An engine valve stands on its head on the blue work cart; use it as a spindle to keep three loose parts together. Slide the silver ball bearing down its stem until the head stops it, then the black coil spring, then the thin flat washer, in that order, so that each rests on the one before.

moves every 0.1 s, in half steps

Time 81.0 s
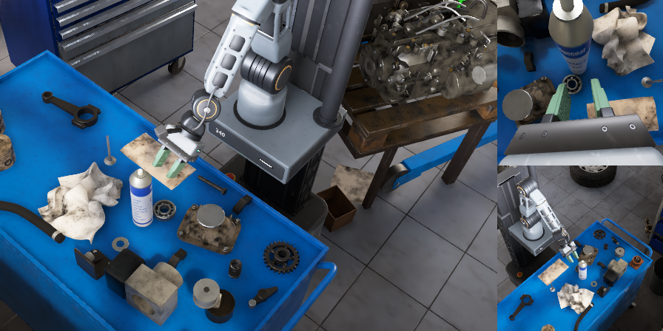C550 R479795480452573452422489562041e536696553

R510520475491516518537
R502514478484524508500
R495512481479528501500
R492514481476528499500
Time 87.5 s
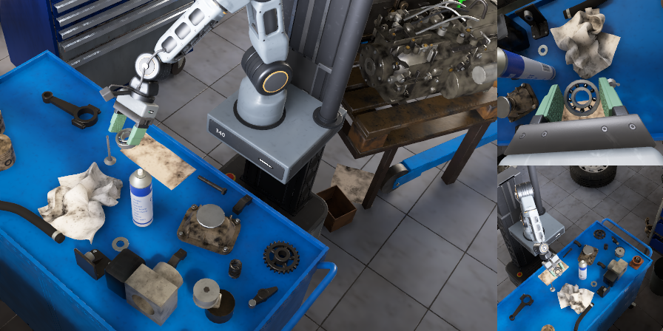C550 R450789502468578447422510562059e529696555

R455486528498468516500
R451486530495470516500
R451488530495474516500
R456490526496482515500
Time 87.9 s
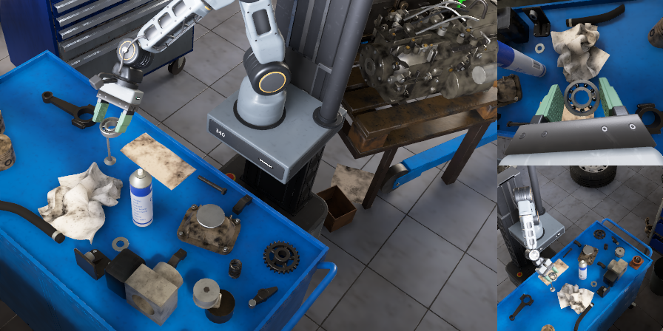C550 R440786508471573438411502545059e522698556

R468492518497488510500
R483496512498494506500
R493498505
hold
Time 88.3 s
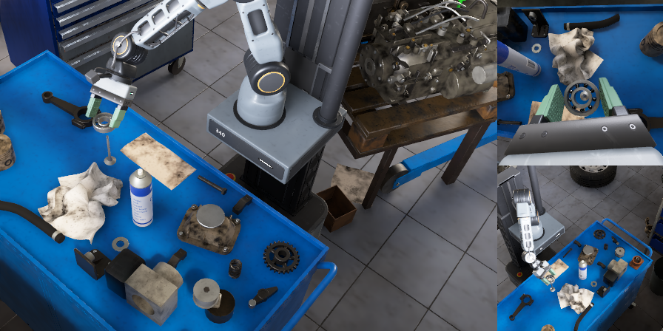C550 R437785510471571436409499541059e518699557

hold
hold
R501514498
R504530498
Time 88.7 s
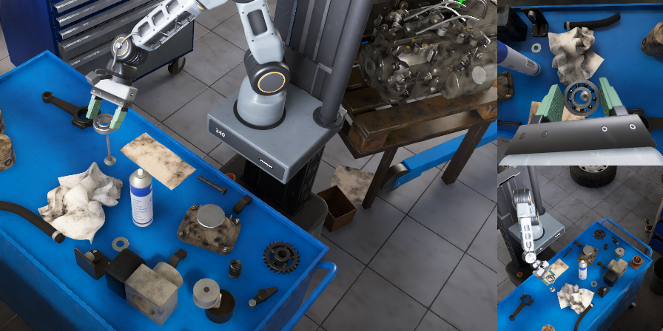C550 R437787510471571436409499541059e518699557

R504544498
R503550500
R503558500
R502560501
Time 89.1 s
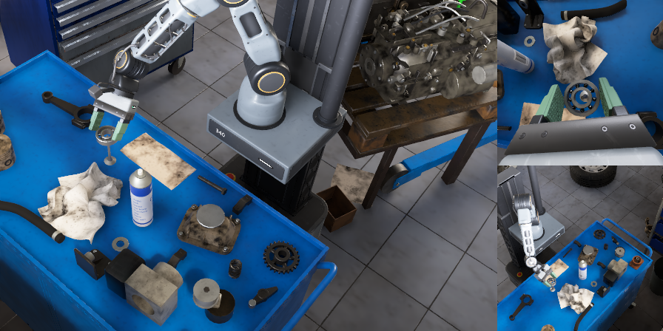C550 R438799510471571436409500541059e512701555

R502560501
R499560502
R500562500
R500560500
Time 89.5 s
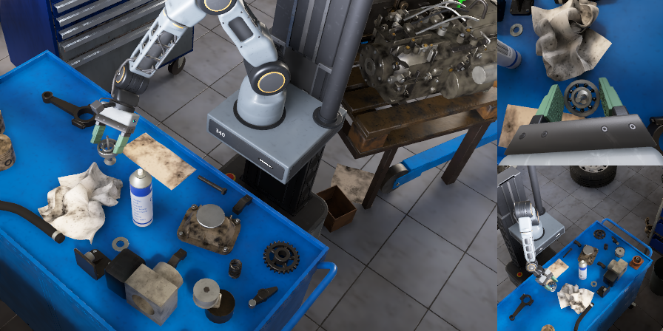C550 R438812510471571436409499541059e503706553

R502552501
R502544501
R499532502
R500520500
